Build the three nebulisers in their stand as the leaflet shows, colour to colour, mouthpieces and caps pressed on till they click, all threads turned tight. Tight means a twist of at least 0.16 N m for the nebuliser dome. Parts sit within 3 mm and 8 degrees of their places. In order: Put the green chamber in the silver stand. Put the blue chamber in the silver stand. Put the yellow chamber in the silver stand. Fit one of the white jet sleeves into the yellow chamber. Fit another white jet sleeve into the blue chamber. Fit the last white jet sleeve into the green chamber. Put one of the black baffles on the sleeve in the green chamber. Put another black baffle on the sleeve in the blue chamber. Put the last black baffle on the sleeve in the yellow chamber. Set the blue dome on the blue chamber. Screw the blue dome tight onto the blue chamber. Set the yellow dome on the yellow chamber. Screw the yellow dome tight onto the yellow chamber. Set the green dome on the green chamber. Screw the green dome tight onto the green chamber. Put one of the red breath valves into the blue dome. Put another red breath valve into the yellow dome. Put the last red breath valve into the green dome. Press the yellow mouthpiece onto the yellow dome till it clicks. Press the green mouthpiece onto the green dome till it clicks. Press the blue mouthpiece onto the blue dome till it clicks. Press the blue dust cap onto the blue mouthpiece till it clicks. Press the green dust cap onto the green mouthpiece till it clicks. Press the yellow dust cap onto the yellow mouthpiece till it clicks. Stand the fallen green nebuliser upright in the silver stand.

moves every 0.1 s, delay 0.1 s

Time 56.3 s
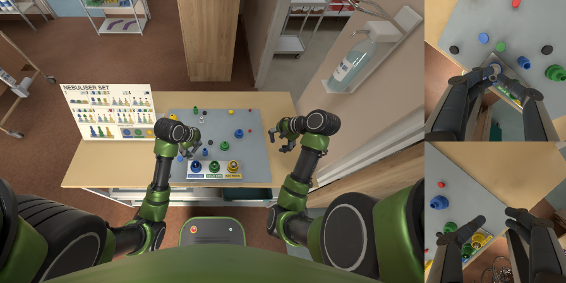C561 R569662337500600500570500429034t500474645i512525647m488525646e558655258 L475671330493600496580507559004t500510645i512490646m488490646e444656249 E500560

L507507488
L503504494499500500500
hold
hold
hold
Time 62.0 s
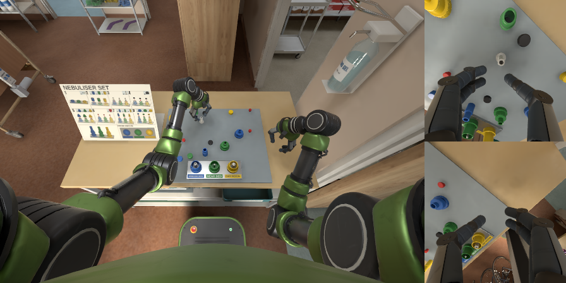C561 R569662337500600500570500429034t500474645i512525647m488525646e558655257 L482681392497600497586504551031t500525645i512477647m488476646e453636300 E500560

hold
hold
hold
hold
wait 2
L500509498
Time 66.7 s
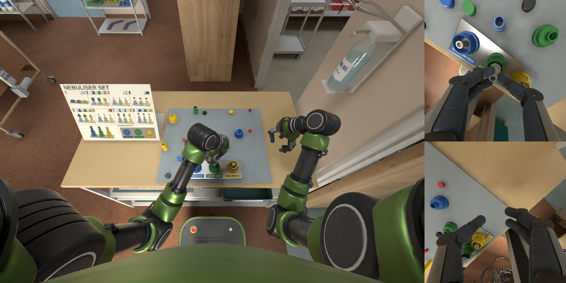C561 R569662337500600500570500429034t500474645i512525647m488525646e558655258 L501674324493600496586508550003t500510645i512491646m488489646e448656253 E500560

hold
hold
L499499499
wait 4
L499501500499500500500
L499504500
L499506500
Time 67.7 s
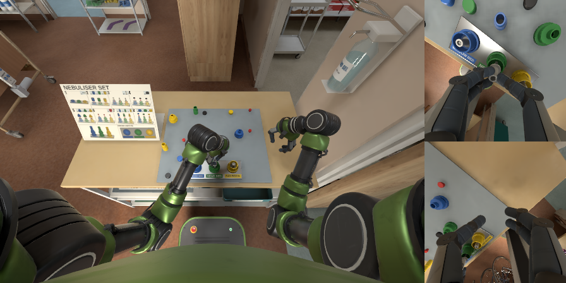C561 R569662337500600500570500429034t500474645i512525647m488525646e558655258 L501674324493600495586509550003t500510645i512491646m488489646e448656253 E500560

L499507500
L499507499
L499507499
L499507499
L499507499
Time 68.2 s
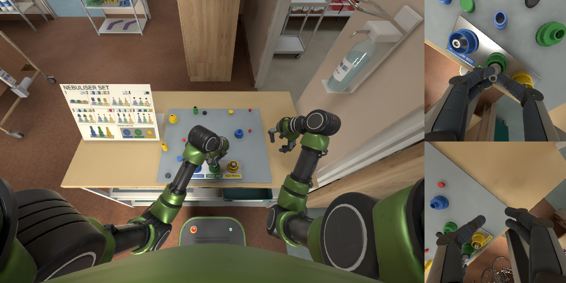C561 R569662337500600500570500429034t500474645i512525647m488525646e558655258 L501677324493600495586509550003t500510645i512491646m488489646e448656252 E500560

L499507499
L499508499
L500508499
L500508499
L500507499
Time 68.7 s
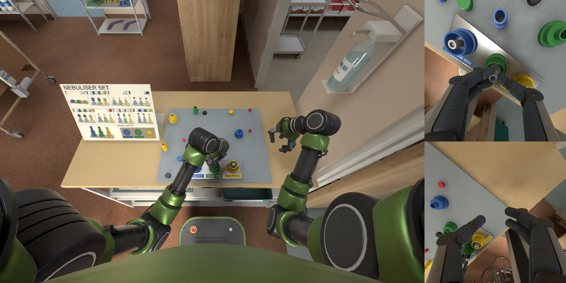C561 R569662337500600500570500429034t500474645i512525647m488525646e558655258 L501680324493600495586509550003t500510645i512491646m488489646e447656251 E500560

L499507499
hold
hold
hold
hold
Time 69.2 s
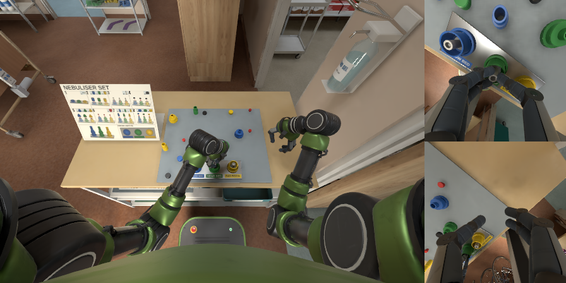C561 R569662337500600500570500429034t500474645i512525647m488525646e558655258 L501682324493600495586509550003t500510645i512491646m488489646e446656250 E500560

Lt500495498i500505498
Lt500498499i500502499m500502499
Lt500501500i500499500m500499500
Lt500502500i500498500m500498500
Lt500503500i500497500m500497500
Lt500504500i500496500m500496500
Lt500505500i500493500m500494500
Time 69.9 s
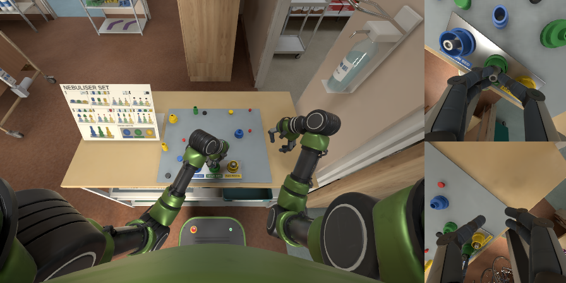C561 R569662337500600500570500429034t500474645i512525647m488525646e558655258 L501682324493600495586509550009t500513645i512488646m488487646e446656250 E500560

Lm500496500
Li500496500m500498500
Li500499500
Lt500503500i500497500m500498500
L500496499
L500491499i500498500
L500488499
